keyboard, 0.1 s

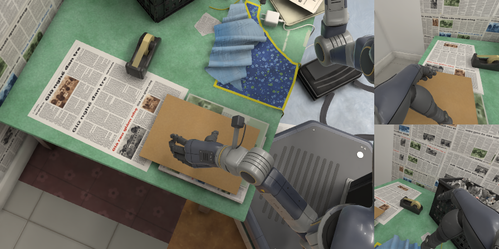R 187 938 704, -43 86 -26, -89 -35 30, 96, tips 15 -12 123, 21 106 124, 4 106 125, -13 107 122, -28 104 102. L 58 1099 342, -9 80 60, 99 1 14, 96, tips 15 12 123, 21 -106 124, 4 -106 125, -13 -107 122, -28 -104 102. Camera 1561, 3 95 32, 100 -3 0

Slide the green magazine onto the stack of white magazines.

L> d7 f5 w22 i1 e6 j2
